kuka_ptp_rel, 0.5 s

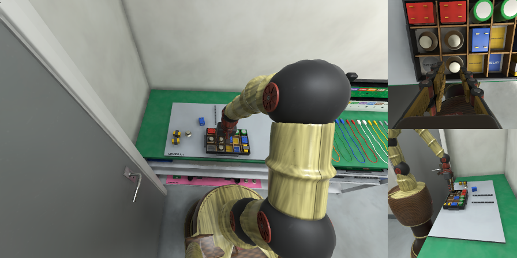R joints 7 -4 42 112 0 30 4, 426 -49 944, 0 0 -100, -21 -98 0, 29. Torso joints 258. Base. Camera 44 179 1736, 54 -9 -84, -16 -99 0

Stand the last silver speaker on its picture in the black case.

PTP_REL {A1 -12.17, A2 7.84, A3 -3.17, A4 -10.01, A5 -0.04, A6 5.31, A7 12.23}
GRIP(42.6)
